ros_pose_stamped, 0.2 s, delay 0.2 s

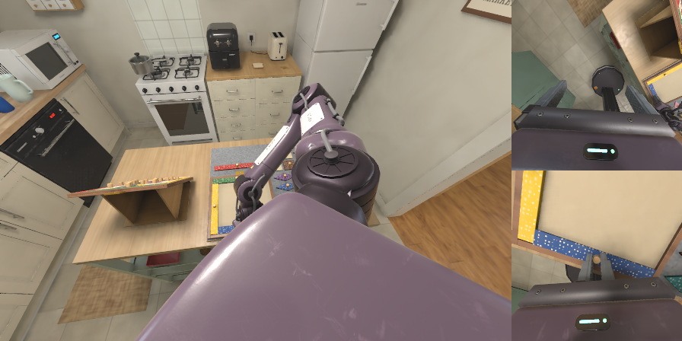R 253 -250 43, 16 -8 -98, -44 -90 0, 13. L 510 223 452, 0 0 -100, 0 -100 0, 110. Base. Head -57 52. Camera 97 -64 720, 33 -51 -79, -84 -54 0
right_pose: {position: {x: 0.2533, y: -0.2496, z: 0.0431}, orientation: {x: 0.970, y: -0.223, z: 0.089, w: 0.022}}
right_gripper: {position: 0.0127}
left_pose: {position: {x: 0.5103, y: 0.2227, z: 0.4517}, orientation: {x: -1.000, y: 0.000, z: 0.001, w: 0.000}}
left_gripper: {position: 0.1100}
base: {forward: 0.0000, left: 0.0000, turn_left: 0.000}
head: {pan: -0.995, tilt: 0.913}

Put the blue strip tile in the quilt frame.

right_pose: {position: {x: 0.2526, y: -0.2490, z: 0.0436}, orientation: {x: 0.971, y: -0.223, z: 0.088, w: 0.021}}
right_gripper: {position: 0.0340}
left_pose: {position: {x: 0.5098, y: 0.2231, z: 0.4519}, orientation: {x: -1.000, y: 0.000, z: 0.001, w: 0.000}}
base: {forward: -0.0001, left: -0.0002, turn_left: 0.000}
